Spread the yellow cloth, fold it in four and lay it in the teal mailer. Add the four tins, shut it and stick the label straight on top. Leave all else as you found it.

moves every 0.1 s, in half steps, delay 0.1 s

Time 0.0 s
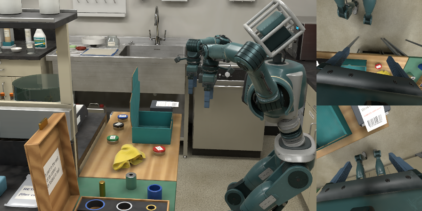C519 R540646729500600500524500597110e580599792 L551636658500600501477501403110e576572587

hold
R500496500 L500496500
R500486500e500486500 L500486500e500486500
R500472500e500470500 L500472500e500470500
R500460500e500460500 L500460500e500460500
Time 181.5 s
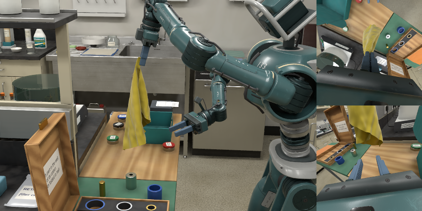C519 R513656622412524459458500591040e571622716 L483584608476597502517506402001e529561546

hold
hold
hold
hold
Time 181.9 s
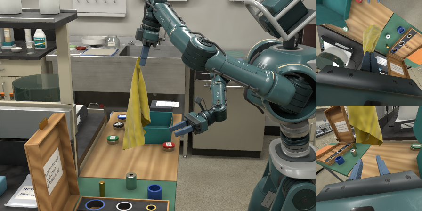C519 R513656622412524459458500591040e571622716 L483584608476597502517506402001e529561546

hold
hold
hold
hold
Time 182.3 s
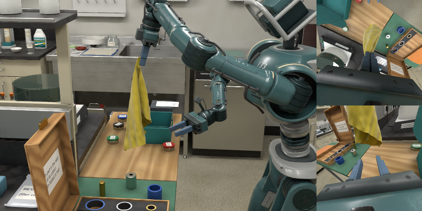C519 R513656622412524459458500591040e571622716 L483584608476597502517506402001e529561546

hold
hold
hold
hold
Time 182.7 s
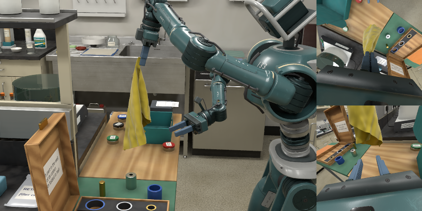C519 R513656622412524459458500591040e571622716 L483584608476597502517506402001e529561546

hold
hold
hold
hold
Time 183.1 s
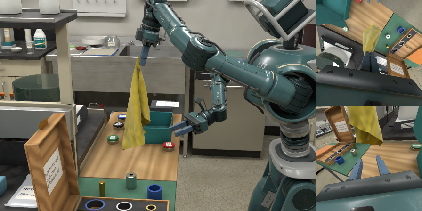C519 R513656622412524459458500591040e571622716 L483584608476597502517506402001e529561546

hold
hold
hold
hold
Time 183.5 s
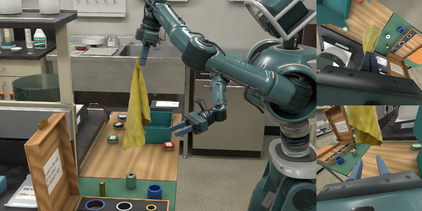C519 R513656622412524459458500591040e571622716 L483584608476597502517506402001e529561546

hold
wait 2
R481496493482502497488
R465490488462504493500
R457488484455506491500
